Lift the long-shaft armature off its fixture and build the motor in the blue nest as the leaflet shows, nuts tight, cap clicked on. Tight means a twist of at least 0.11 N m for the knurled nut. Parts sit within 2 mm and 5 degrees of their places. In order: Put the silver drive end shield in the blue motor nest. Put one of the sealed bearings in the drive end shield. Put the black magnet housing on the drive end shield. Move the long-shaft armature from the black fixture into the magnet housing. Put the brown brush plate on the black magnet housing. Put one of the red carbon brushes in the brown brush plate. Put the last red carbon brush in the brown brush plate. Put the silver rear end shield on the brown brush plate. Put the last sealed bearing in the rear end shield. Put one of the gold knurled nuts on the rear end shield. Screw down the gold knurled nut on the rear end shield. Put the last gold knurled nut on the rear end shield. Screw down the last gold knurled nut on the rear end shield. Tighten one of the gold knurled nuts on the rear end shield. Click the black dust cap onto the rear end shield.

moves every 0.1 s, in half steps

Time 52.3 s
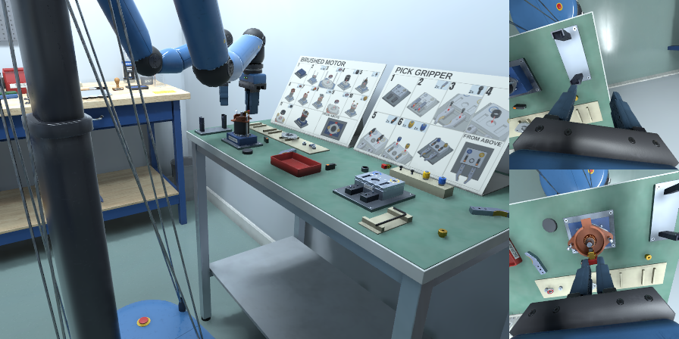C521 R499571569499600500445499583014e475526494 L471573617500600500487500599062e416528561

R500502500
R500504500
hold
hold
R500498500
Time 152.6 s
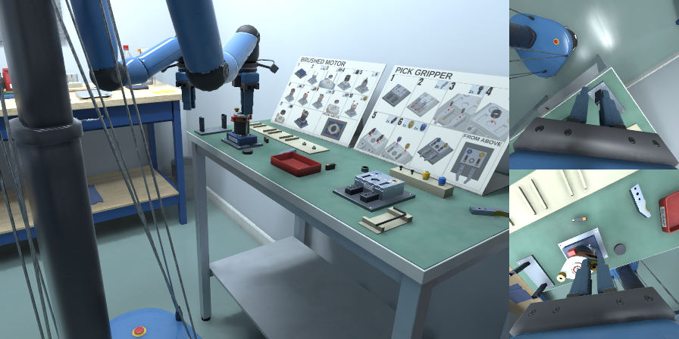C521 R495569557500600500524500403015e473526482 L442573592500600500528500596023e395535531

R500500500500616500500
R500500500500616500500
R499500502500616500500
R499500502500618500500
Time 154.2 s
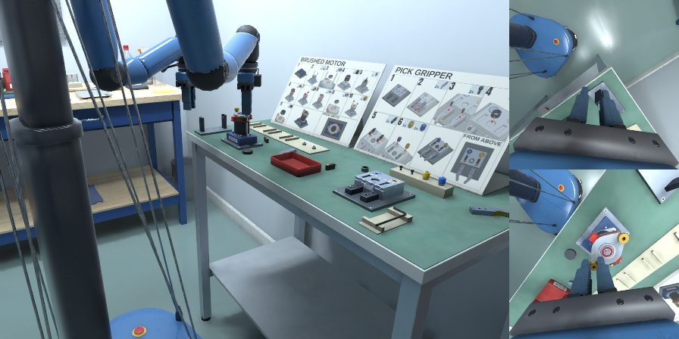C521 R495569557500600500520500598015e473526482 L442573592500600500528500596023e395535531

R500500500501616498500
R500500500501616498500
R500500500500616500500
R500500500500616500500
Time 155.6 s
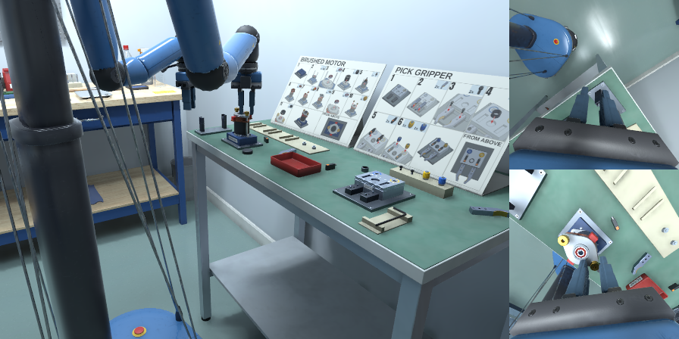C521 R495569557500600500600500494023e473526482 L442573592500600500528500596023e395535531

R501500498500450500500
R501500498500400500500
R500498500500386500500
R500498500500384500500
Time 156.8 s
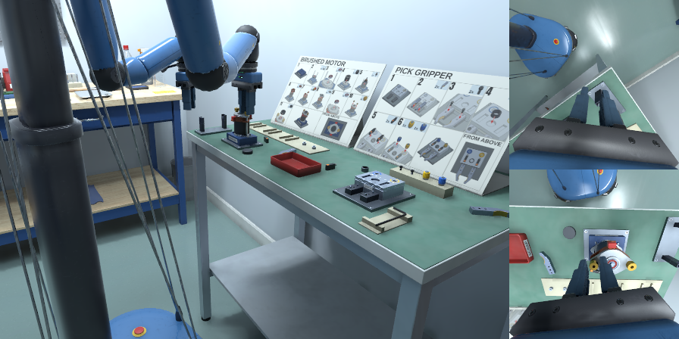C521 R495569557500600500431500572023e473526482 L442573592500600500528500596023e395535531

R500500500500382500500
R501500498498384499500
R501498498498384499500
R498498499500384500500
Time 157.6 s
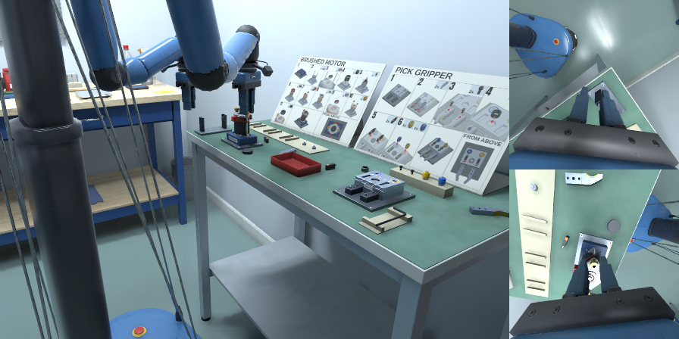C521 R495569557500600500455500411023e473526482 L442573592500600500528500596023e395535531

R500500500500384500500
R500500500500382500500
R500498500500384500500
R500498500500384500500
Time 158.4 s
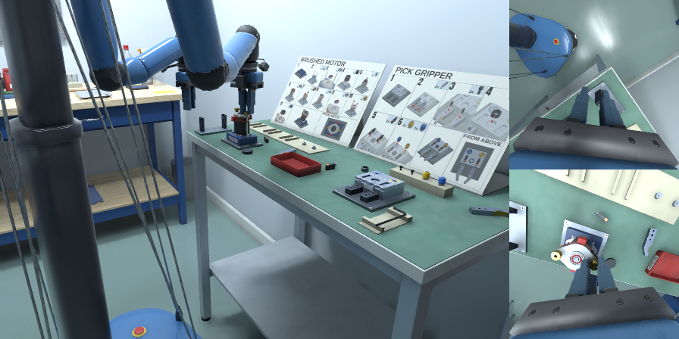C521 R495569557500600500588500452015e473526482 L442573592500600500528500596023e395535531

hold
hold
hold
R498498499502550501500
R498498499502600501500
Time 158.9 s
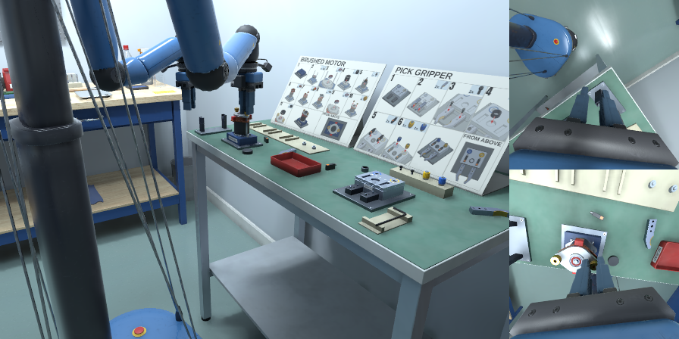C521 R495569557500600500572500430014e473526482 L442573592500600500528500596023e395535531

R500498500500614500500
R500498500500616500500
R500498500500616500500
R500498500500616500500
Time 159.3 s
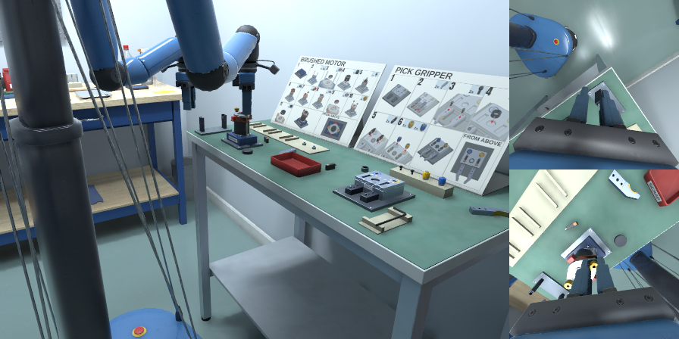C521 R495569557500600500491500400014e473526482 L442573592500600500528500596023e395535531

R500498500500616500500
R500498500500616500500
R500498500500618500500
R499498502500618500500
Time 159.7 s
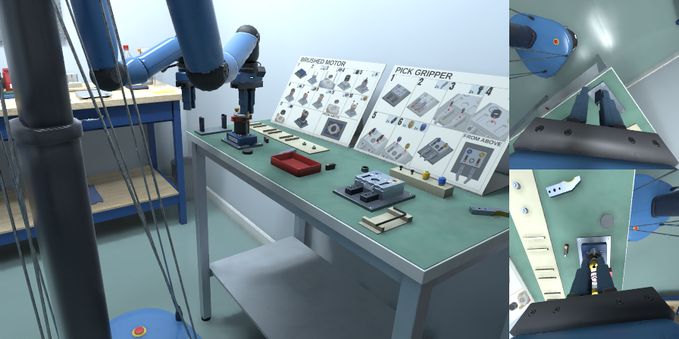C521 R495569557500600500416500445014e473526482 L442573592500600500528500596023e395535531

R499498502500616500500
R500498500500616500500
R500498500501618498500
R502498501501618498500
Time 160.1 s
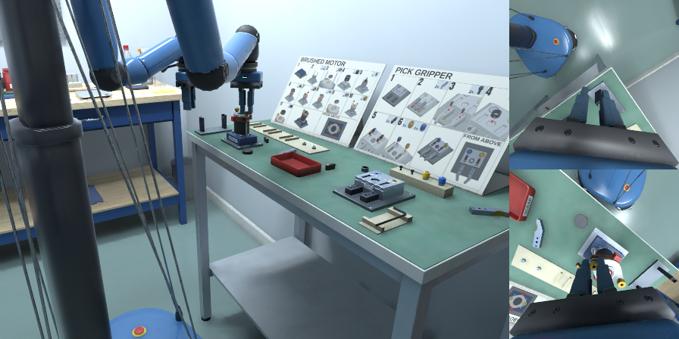C521 R494569557500600500405500531014e473526482 L442573592500600500528500596023e395535531

R502500501500618500500
R502500501500618500500
R501498498501618498500
R500498500501616498500
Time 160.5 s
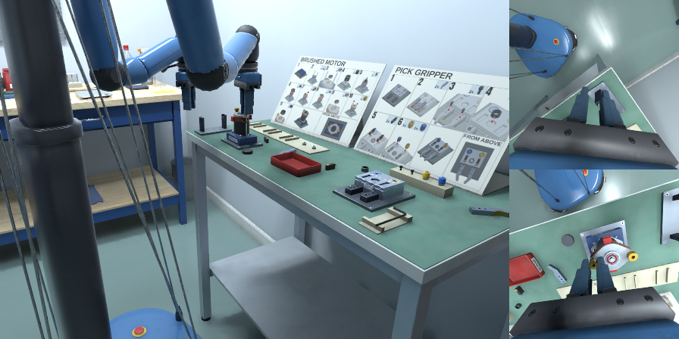C521 R495569557500600500465500594014e473526482 L442573592500600500528500596023e395535531

R500498500500616500500
R498498499502618501500
R497498501502618501500
R499500502500618500500
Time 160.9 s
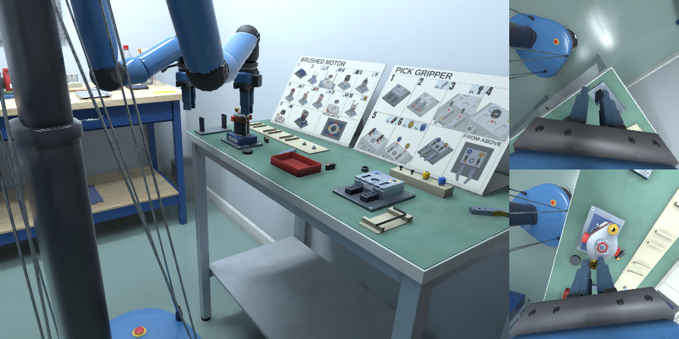C521 R495569557500600500541500591014e473526482 L442573592500600500528500596023e395535531

R499500502500618500500
R501500503501618498500
R501500503500618500500
R502500501500610500500
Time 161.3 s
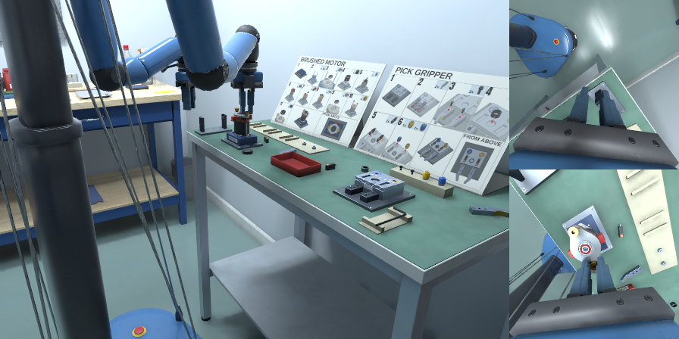C521 R494569557500600500597500524014e473526482 L442573592500600500528500596023e395535531

R502500501501568498500
R502500501501524498500
hold
hold
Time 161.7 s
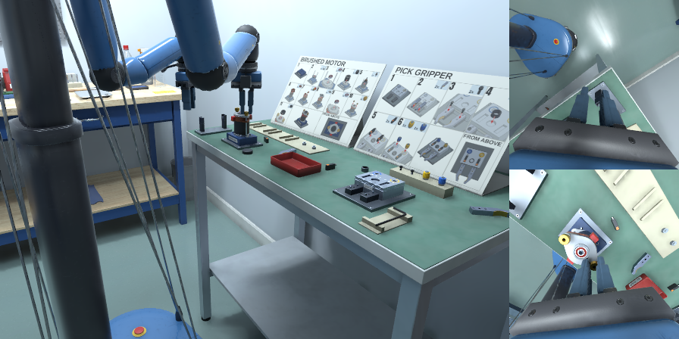C521 R495569557500600500600500495014e473526482 L442573592500600500528500596023e395535531

R503500499500496500500
R502498501500494500514
R502498501500494500508
hold
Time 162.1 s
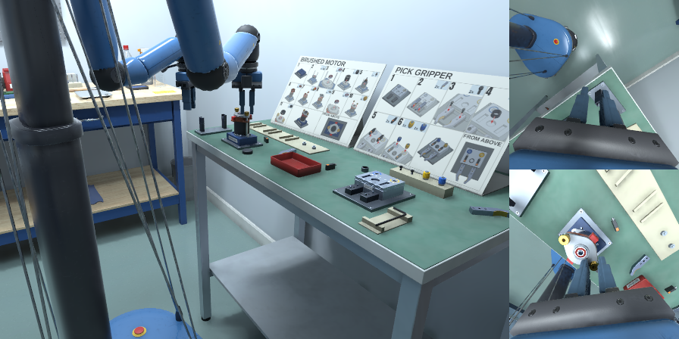C521 R495569557500600500600500498018e473526482 L442573592500600500528500596023e395535531

hold
hold
hold
R498500499500494500500
R498494499500454500500
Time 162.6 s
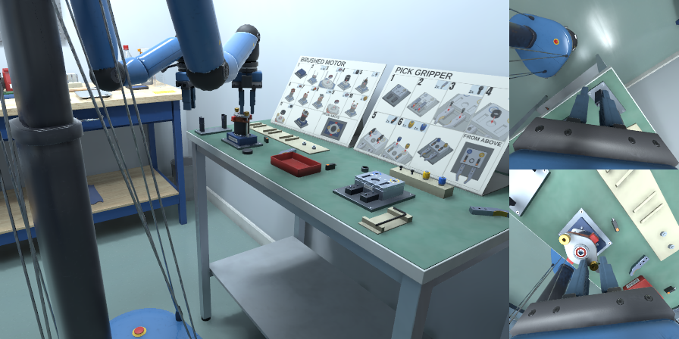C521 R495568557500600500600500499022e473526482 L442573592500600500528500596023e395535531

R500488500500412500500
R500484500500394500500
R501486498500392500500
R499492502500390500500
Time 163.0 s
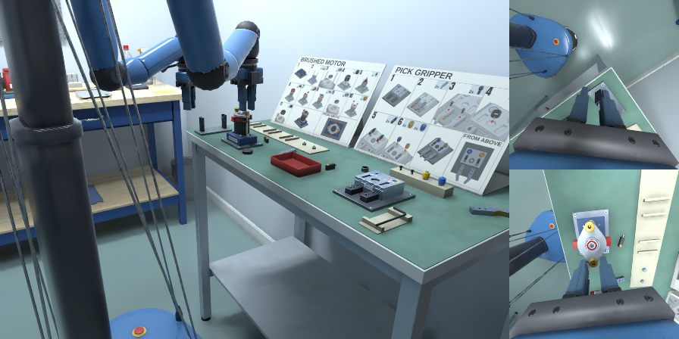C521 R495566557500600500573500568022e473526482 L442573592500600500528500596023e395535531

R497498503500390500500
R496498507500392500500
R492500510500392500500
R490500516500390500500
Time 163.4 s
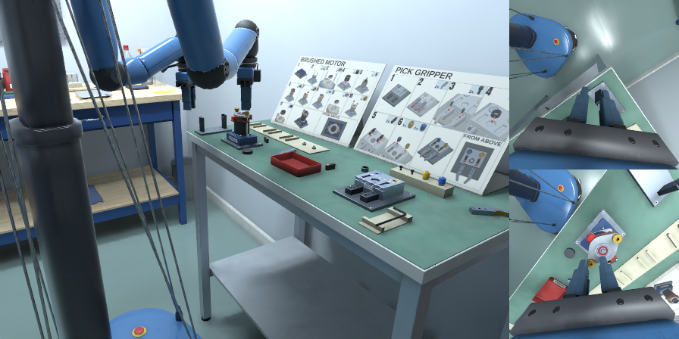C521 R494565559500600500498500600022e473525484 L442573592500600500528500596023e395535531

R488500517500390500500
R487498519500392500500
R487498521500392500500
R487500521500392500500
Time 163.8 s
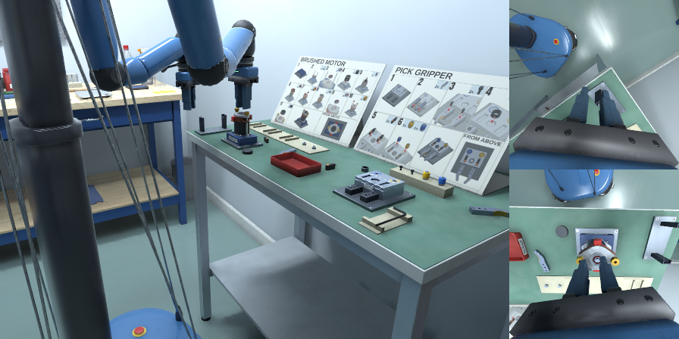C521 R491565563500600500424500565022e473524487 L442573592500600500528500596023e395535531

R487500521500390500500
R487498521500390500500
R487500521500392500500
R487500519500392500500
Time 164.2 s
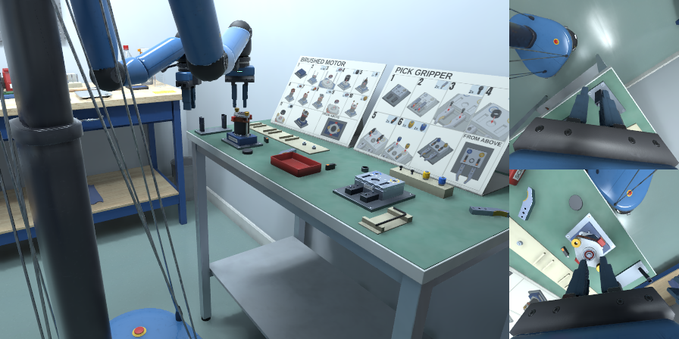C521 R489565567500600500400500497022e472521491 L442573592500600500528500596023e395535531

R490498516500390500500
R492500512500392500500
R495498509502392501500
R496498505502392501500
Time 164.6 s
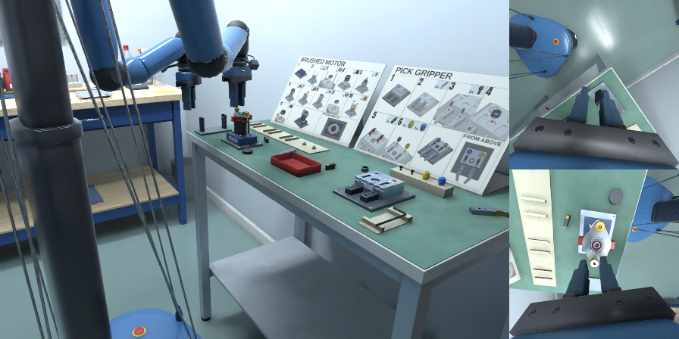C521 R486565571500600500444500417022e471520493 L442573592500600500528500596023e395535531

R499500502501392498500
R500502500501390498500
R500502500500390500500
R500506500500392500500
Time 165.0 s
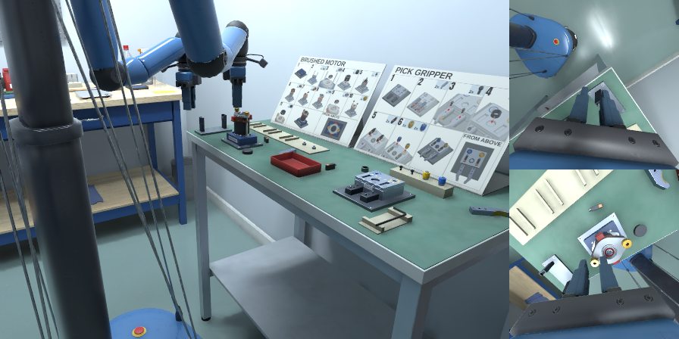C521 R486566571500600500525500403022e471520493 L442573592500600500528500596023e395535531

R500510500500392500500
R498512499500390500500
R498512499500398500485
R500508500500438500500
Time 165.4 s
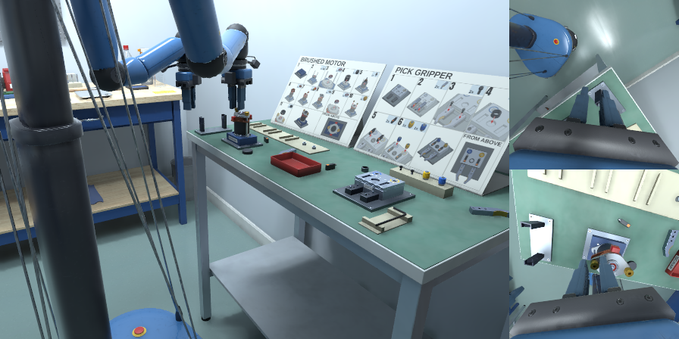C521 R486568571500600500583500444022e471520493 L442573592500600500528500596023e395535531

R500502500500480500500
hold
R501498498500500500500
hold
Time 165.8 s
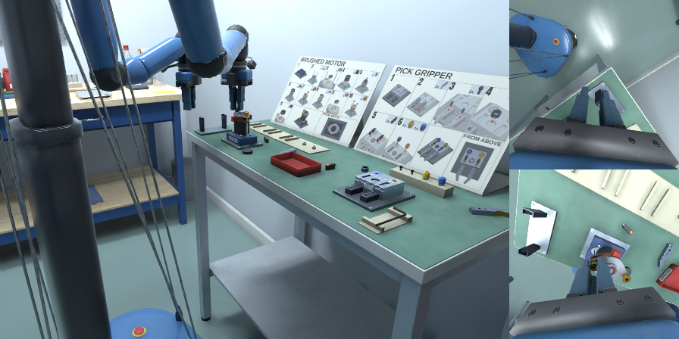C521 R486569571500600500592500460015e471520493 L442573592500600500528500596023e395535531

hold
hold
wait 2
R500498500500550500500
R500498500500600500500
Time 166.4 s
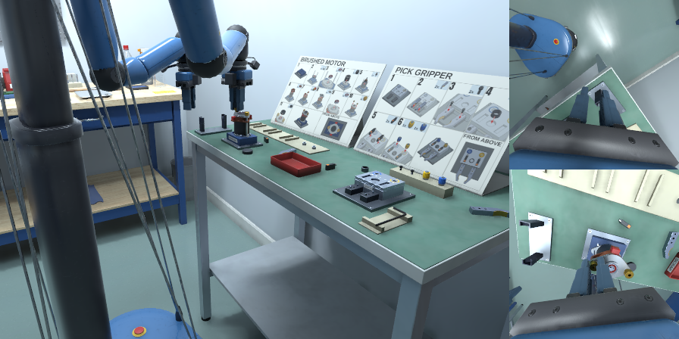C521 R486569571500600500578500437015e471520493 L442573592500600500528500596023e395535531

R500498500500614500500
R498498499500616500500
R498498499500618500500
R498498499500616500500
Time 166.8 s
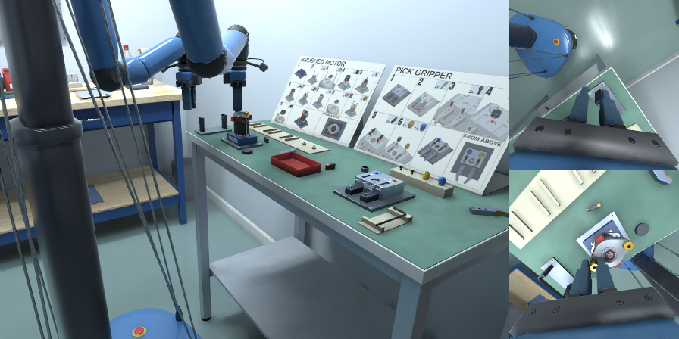C521 R486569571500600500511500401015e471520493 L442573592500600500528500596023e395535531

R498498499500616500500
R498498499500618500500
R497498501500618500500
R499498502500616500500
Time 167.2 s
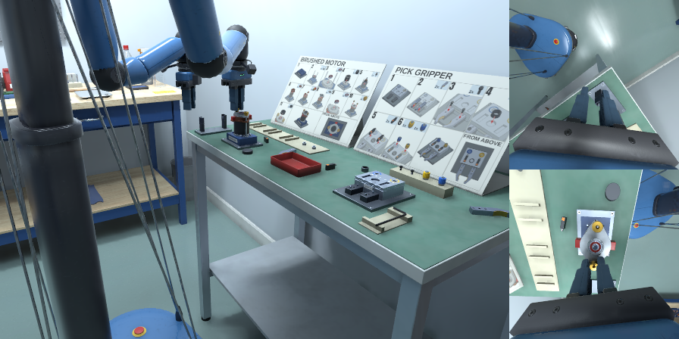C521 R486569571500600500422500438014e471520493 L442573592500600500528500596023e395535531

R500498500500616500500
R500498500500618500500
R500498500500618500500
R500498500500618500500
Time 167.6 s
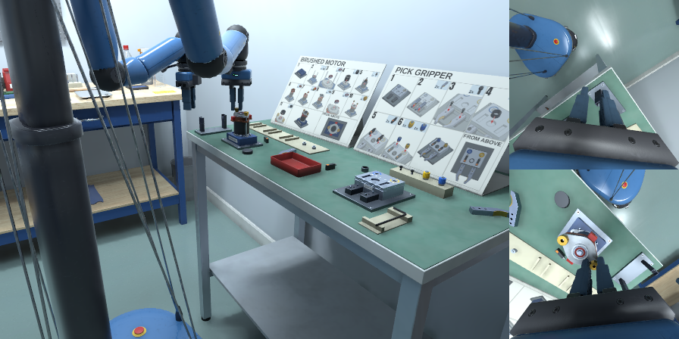C521 R486569571500600500402500522014e471520493 L442573592500600500528500596023e395535531

R500498500500618500500
R500498500500618500500
R500498500500618500500
R500498500500618500500
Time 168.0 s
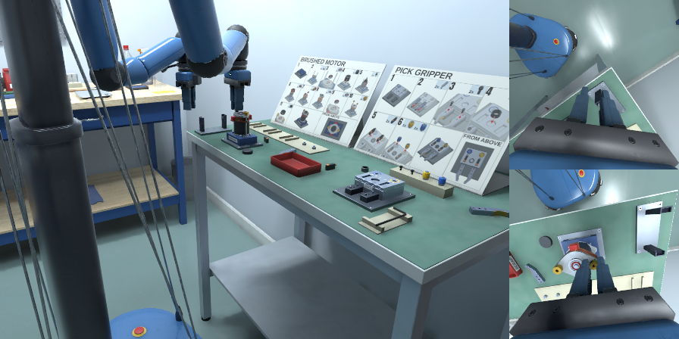C521 R486569571500600500457500590014e471520493 L442573592500600500528500596023e395535531

R500498500500618500500
R500500500500618500500
R500500500500618500500
R498500499500618500500
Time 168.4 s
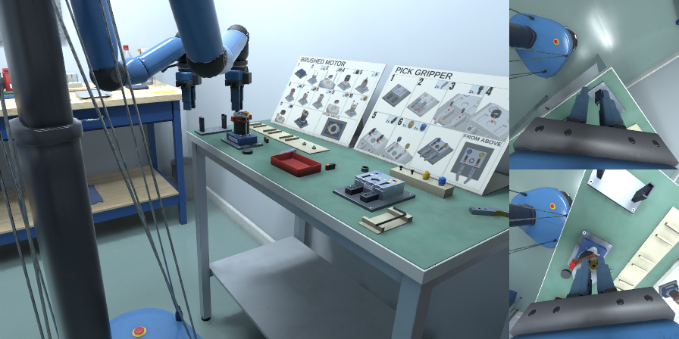C521 R486569571500600500544500590014e471520493 L442573592500600500528500596023e395535531

R500500500501618498500
R500500500501618498500
R500500500500618500500
R500500500500610500500
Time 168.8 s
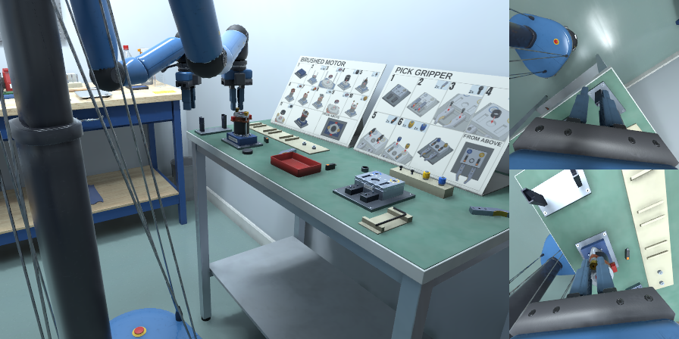C521 R486569571500600500597500523015e471520493 L442573592500600500528500596023e395535531

R500500500500566500500
R502498501500524500500
hold
hold
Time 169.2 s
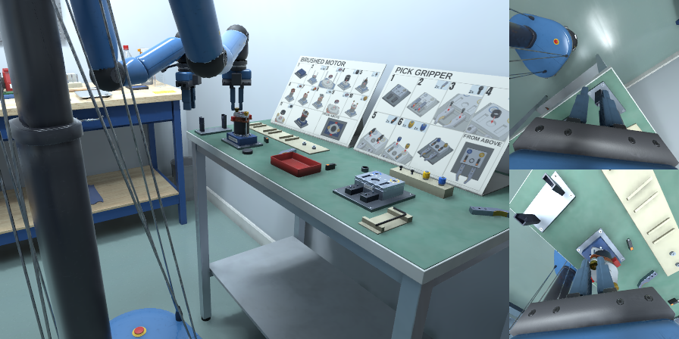C521 R486569571500600500600500504014e471520493 L442573592500600500528500596023e395535531

R500498500500496500500
R501498498500494500500
R501498498501494498500
hold
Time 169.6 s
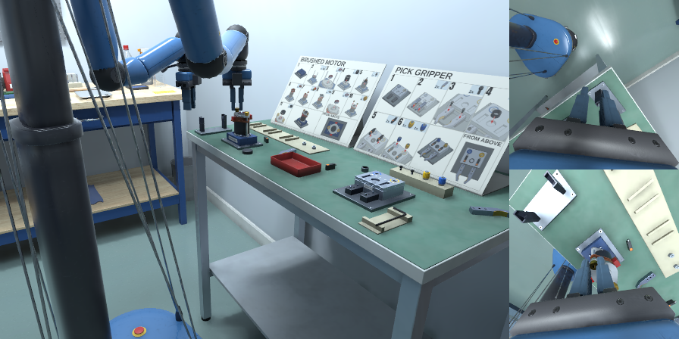C521 R486569571500600500600500507014e471520493 L442573592500600500528500596023e395535531

hold
R498498499500500500500
hold
hold
R498498499500498500500
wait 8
R498496499500500500515
R498496499500500500508
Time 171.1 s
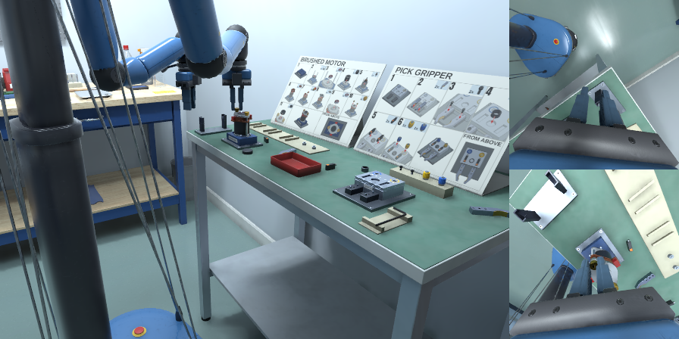C521 R486569571500600500600500508014e471520493 L442573592500600500528500596023e395535531

hold
hold
hold
hold
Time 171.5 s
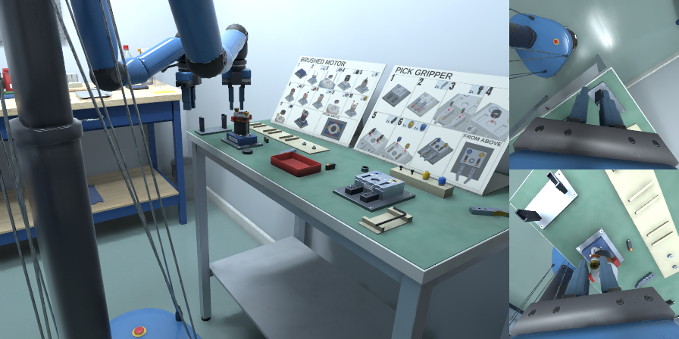C521 R486568571500600500600500508022e471520493 L442573592500600500528500596023e395535531

R501490498
R503468499
R513460492500486500540 L504492493500502500529
R535470478500464500540 L513480486500504500500
